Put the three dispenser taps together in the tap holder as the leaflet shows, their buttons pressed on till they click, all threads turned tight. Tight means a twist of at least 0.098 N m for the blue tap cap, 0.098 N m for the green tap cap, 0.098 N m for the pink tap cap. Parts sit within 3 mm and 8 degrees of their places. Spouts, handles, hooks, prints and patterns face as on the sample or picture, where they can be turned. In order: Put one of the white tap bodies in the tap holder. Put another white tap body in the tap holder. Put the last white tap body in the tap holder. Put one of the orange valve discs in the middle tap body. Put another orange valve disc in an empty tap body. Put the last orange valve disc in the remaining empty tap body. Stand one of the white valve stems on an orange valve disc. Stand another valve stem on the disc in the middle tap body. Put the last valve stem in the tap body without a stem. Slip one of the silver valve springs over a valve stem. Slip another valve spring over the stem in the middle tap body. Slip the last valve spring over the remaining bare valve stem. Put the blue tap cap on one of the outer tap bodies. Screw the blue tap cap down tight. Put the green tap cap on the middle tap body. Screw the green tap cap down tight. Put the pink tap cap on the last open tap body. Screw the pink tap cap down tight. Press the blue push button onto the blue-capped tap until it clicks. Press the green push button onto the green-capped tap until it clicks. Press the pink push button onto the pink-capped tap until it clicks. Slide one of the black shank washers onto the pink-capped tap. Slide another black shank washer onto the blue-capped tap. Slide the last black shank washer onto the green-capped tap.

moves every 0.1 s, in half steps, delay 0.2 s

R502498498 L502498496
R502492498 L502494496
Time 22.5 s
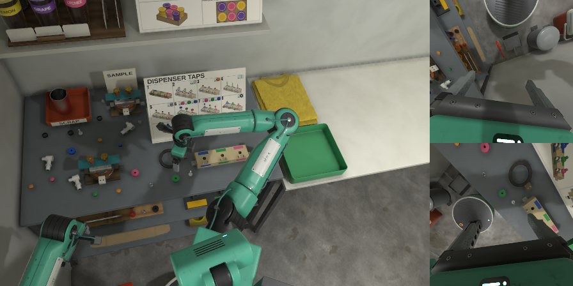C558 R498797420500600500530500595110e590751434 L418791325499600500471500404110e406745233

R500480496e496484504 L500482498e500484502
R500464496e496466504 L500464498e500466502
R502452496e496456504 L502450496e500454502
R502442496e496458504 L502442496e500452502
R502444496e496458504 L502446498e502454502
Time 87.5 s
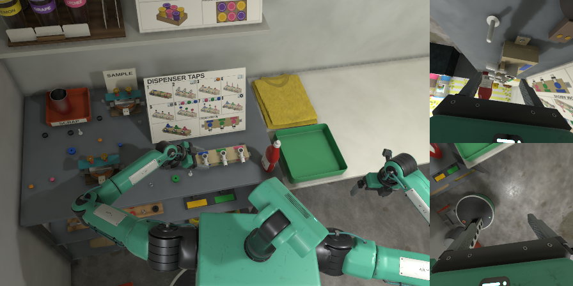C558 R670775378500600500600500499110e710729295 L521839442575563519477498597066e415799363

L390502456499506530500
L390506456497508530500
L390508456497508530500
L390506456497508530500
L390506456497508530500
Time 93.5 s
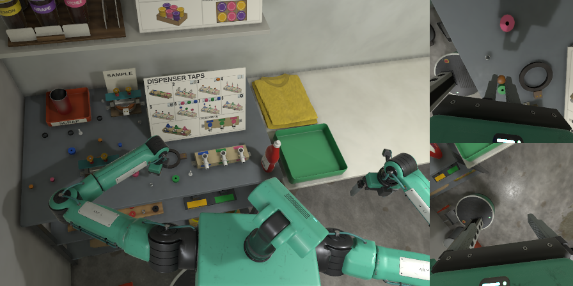C558 R670775378500600500600500499110e710728295 L479839426499600503526498597018e410786366

L603486537502512500500
L602486539502514500500
L602488539504514500500
L602486539504512500500
L602488539502512500500
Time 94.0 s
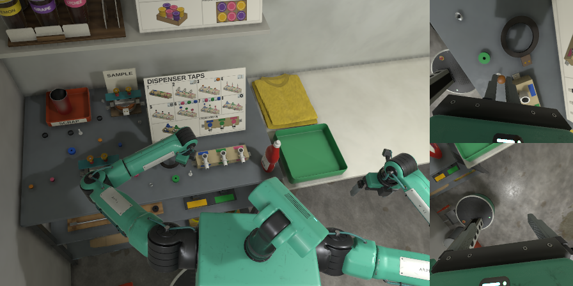C558 R670775378500600500600500499110e710728295 L506836437499600504537497593018e431793387

L602490539502514500500
L601490537502514500500
L591492534502510500500
L575496528502508500500
L556502522502508500500
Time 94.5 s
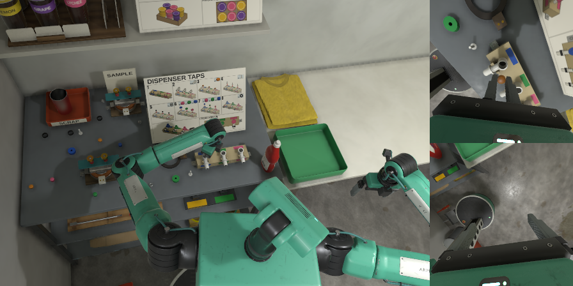C558 R670775378500600500600500499110e710728294 L533834447498600505547496588018e455793402

L540506517502506500500
L523508509
L510508503502502498500
L502504500
hold
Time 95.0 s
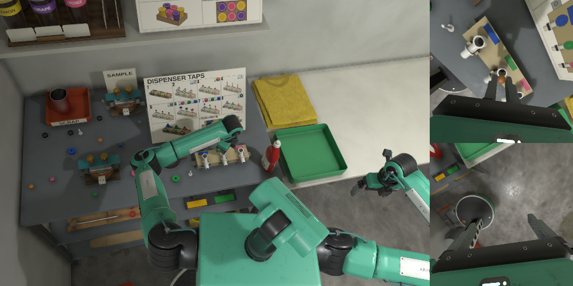C558 R670775378500600500600500499110e710728295 L546835452498600506551496586018e465793406

L498498498500500500500
hold
L498500498
L496504500
L496508500502500500500
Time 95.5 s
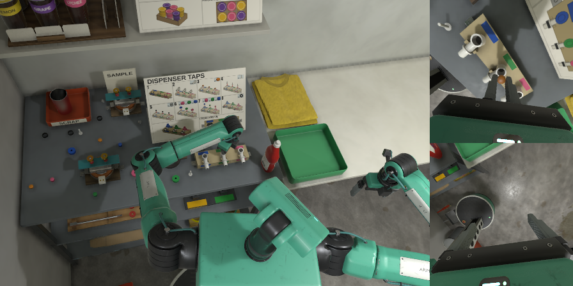C558 R670775378500600500600500499110e710728295 L546836453498600507552495585018e465793406

L496508500
L496508500
L496510500
L496510500500500502500
L496508500
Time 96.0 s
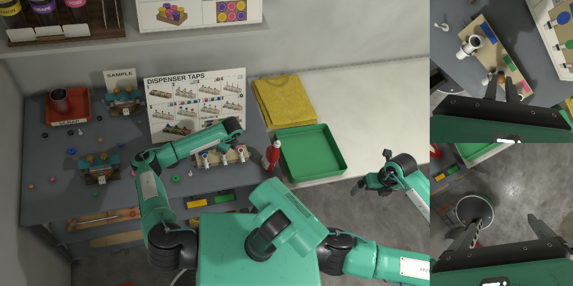C558 R670775378500600500600500499110e710728295 L545838453498600507552495585018e465794405

L498508498502500500500
L498510498
L496510498
L498506500
L498504500
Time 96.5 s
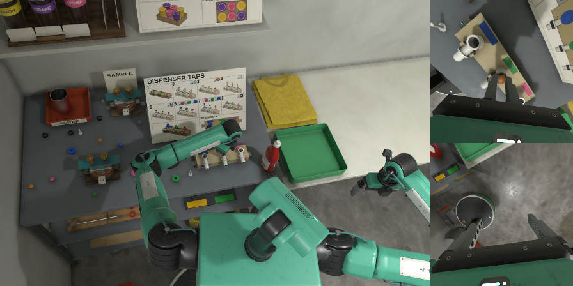C558 R670775378500600500600500499110e710728295 L545841453497600508552495585018e465795405

hold
L498500498
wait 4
L496498498
hold
hold
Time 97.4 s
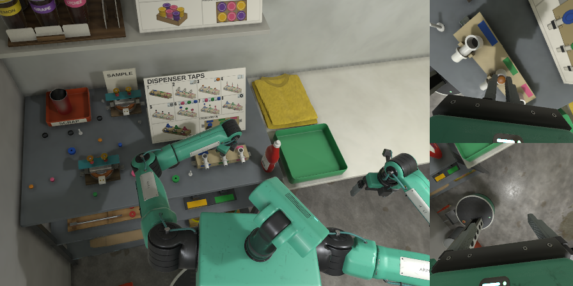C558 R670775378500600500600500499110e710728295 L545842453497600508552494585018e465795404

hold
L498498498500500500508
hold
hold
hold
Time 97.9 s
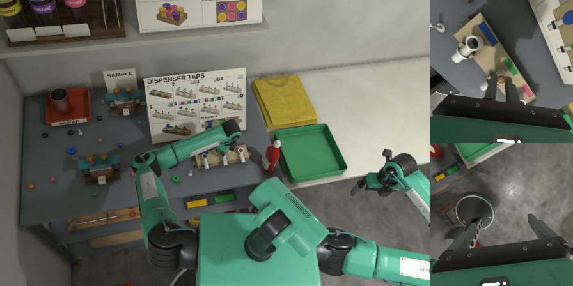C558 R670775378500600500600500499110e710728295 L545842453497600508552495585026e465795404

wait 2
L494486497
L486476498
L459476504500502500500
L431484507498504500507
L406490510498506500500
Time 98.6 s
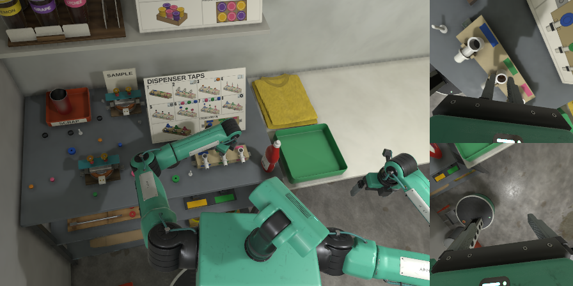C558 R670775378500600500600500499110e710728295 L543839453497600508552495585026e462794404

L394496511498506500500
L390500510498506500500
L390502510498506500500
L390502512498506500500
L390502512498504500500
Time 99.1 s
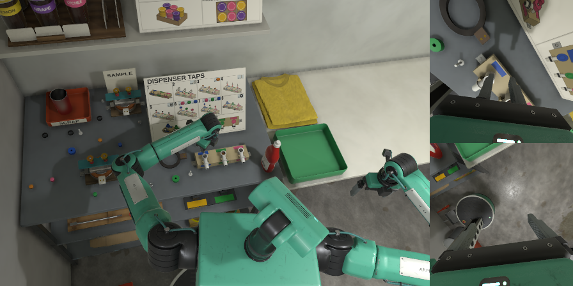C558 R670775378500600500600500499110e710728294 L518838456498600506557496582033e443790397

L390504512498506500500
L390504510498506500500
L390504510500506500500
L390502512500506500500
L390502512498506500500
